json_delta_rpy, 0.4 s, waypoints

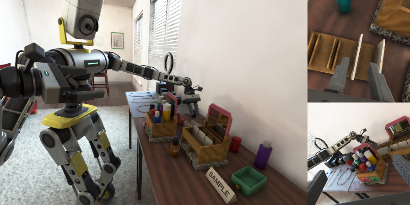R 309 -278 379, 47 88 -10, 79 -47 -39, 110. L 632 264 116, 36 -44 -82, -77 -64 0, 32. Base. Camera 596 -639 473, -24 91 -33, 96 27 5

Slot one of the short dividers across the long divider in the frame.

{"right": {"position": {"x": -0.1, "y": -0.1, "z": 0.0}}, "left": {"position": {"x": 1.5, "y": -1.0, "z": -6.0}, "rotation": {"roll": -0.1, "pitch": -0.2, "yaw": 0.0}}, "base": {"forward": 0.1, "left": 0.0, "turn_left": 0.0}}
